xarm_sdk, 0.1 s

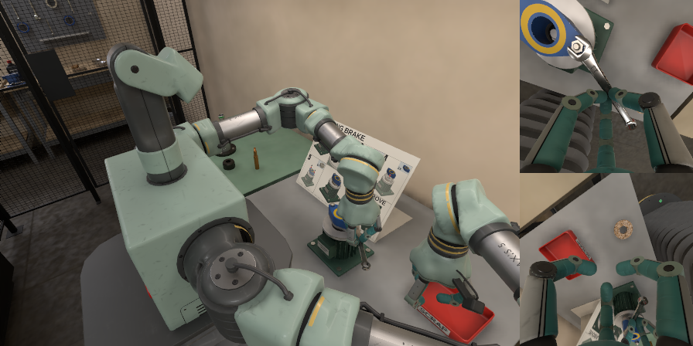R 392 -294 194, 0 0 -100, -53 85 0, 30, tips 0 -23 132, 20 12 133, -20 12 133. L 406 -97 177, 9 2 -100, 81 -59 7, 1, tips 0 12 145, 4 -5 145, -6 -4 146. Base. Camera -18 -445 758, 36 74 -57, 86 -50 -10
right.set_servo_cartesian([391.6, -294.0, 194.3, 179.7, 0.0, -148.2])
right.set_gripper_position(179)
right.move_thumb(0.0, -23.1, 132.5)
right.move_index(19.6, 11.8, 132.7)
right.move_middle(-19.6, 11.8, 132.7)
left.set_servo_cartesian([405.7, -96.8, 176.9, 176.2, -3.8, 54.2])
left.set_gripper_position(7)
left.move_thumb(0.0, 12.3, 145.2)
left.move_index(3.9, -5.0, 145.1)
left.move_middle(-5.8, -4.2, 145.7)
base.move(0.0, 0.0, 0.0)

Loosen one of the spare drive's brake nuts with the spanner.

right.set_servo_cartesian([391.5, -294.5, 194.2, 179.7, 0.0, -148.3])
right.set_gripper_position(178)
right.move_thumb(0.0, -23.1, 132.8)
right.move_index(20.1, 11.6, 132.0)
right.move_middle(-20.1, 11.6, 132.0)
left.set_servo_cartesian([402.5, -105.1, 177.0, 176.3, -3.9, 53.9])
left.set_gripper_position(143)
left.move_thumb(0.0, -9.3, 131.9)
left.move_index(-21.7, 12.5, 120.7)
left.move_middle(22.0, 12.6, 120.3)
base.move(-0.2, 0.0, 0.0)
